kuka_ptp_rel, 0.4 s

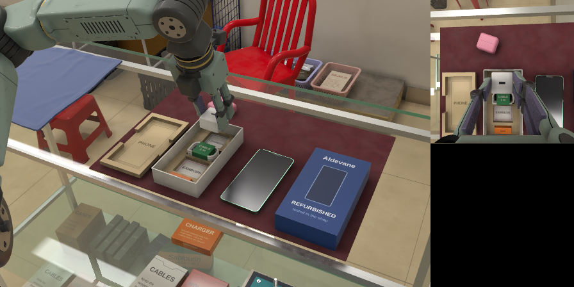R joints -39 109 69 117 82 98 -79, 660 -153 988, 32 3 -95, -2 -100 -4, 41. Torso joints 601. Camera 29 -542 1498, 67 41 -62, 48 -87 -6

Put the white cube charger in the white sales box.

PTP_REL {A1 2.25, A2 0.54, A3 2.67, A4 -1.95, A5 -0.95, A6 1.47, A7 0.74}
GRIP(32.3)
